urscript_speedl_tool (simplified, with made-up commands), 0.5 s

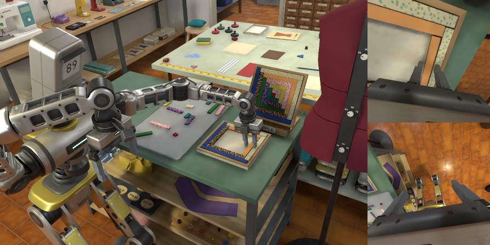R -217 558 654, 0 100 0, -56 0 -83, 110. L 217 891 1116, 10 99 -7, 82 -13 -56, 29. Base. Camera 927, -4 56 83, 100 8 0

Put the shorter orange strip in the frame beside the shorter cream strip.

right: speedl(in_tool([0.000, 0.000, 0.000, 0.00, 0.00, 0.00]), a=5)
right: rq_move(0)
left: speedl(in_tool([0.001, 0.018, 0.003, 0.00, 0.00, 0.00]), a=5)
left: rq_move(187)
set_base([0.000, 0.000, 0.000])
